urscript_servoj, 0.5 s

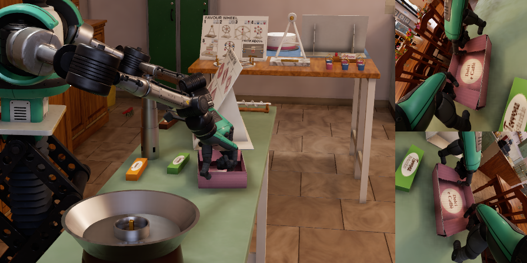R joints 90 55 -112 103 66 -38 13, 500 -191 881, 2 -19 -98, 72 68 -12, 40, tips 15 12 111, 13 91 114, 6 44 74, -10 40 66, -22 39 60. L joints 62 24 -76 89 48 -61 13, 511 -13 883, 3 17 -98, -65 75 11, 41, tips 15 -9 111, 15 -87 113, 6 -43 74, -10 -40 66, -22 -39 60. Torso joints 319. Camera 351 -1726 1454, 6 96 -28, 100 -6 0
servoj([1.5771, 0.9556, -1.9560, 1.7896, 1.1568, -0.6679, 0.2305]) # right
rq_move(149) # right
set_thumb([0.015, 0.012, 0.111]) # right
set_index([0.013, 0.091, 0.114]) # right
set_middle([0.006, 0.044, 0.074]) # right
set_ring([-0.010, 0.040, 0.066]) # right
set_little([-0.022, 0.039, 0.060]) # right
servoj([1.0819, 0.4266, -1.3218, 1.5540, 0.8340, -1.0723, 0.2258]) # left
rq_move(145) # left
set_thumb([0.015, -0.009, 0.111]) # left
set_index([0.015, -0.087, 0.113]) # left
set_middle([0.006, -0.043, 0.074]) # left
set_ring([-0.010, -0.040, 0.066]) # left
set_little([-0.022, -0.039, 0.060]) # left
set_torso([0.319])

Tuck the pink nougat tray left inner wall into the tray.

servoj([1.5781, 0.9537, -1.9567, 1.7843, 1.1644, -0.6748, 0.2276]) # right
rq_move(153) # right
set_thumb([0.015, 0.010, 0.115]) # right
set_index([0.015, 0.087, 0.120]) # right
set_little([-0.021, 0.039, 0.059]) # right
servoj([1.0787, 0.4287, -1.3244, 1.5490, 0.8316, -1.0737, 0.2272]) # left
rq_move(155) # left
set_thumb([0.015, -0.010, 0.115]) # left
set_index([0.015, -0.085, 0.119]) # left
set_little([-0.021, -0.039, 0.060]) # left
